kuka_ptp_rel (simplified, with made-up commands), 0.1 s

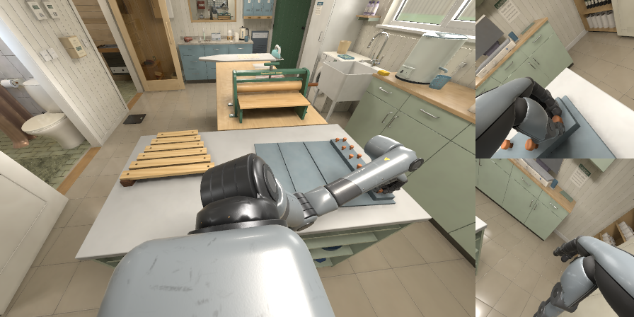R joints 80 53 -44 95 -116 94 -129, 586 -68 339, 0 0 -100, 100 0 0, 96, tips 17 -13 122, 29 106 123, 6 107 125, -18 107 121. L joints 32 13 18 81 18 -79 -20, 666 371 58, 1 -1 -100, -98 18 -1, 11, tips 17 -33 124, 25 -62 124, 6 -61 125, -13 -40 67. Torso joints 709. Base. Head 83 45. Camera 60 81 587, 9 71 -70, 99 -12 0

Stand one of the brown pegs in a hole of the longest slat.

L: GRIP(0.0)
L: SET_thumb({thumb_x 0.0, thumb_y 1.9, thumb_z -0.3})
L: SET_middle({middle_x 0.0, middle_y -2.4, middle_z -0.2})
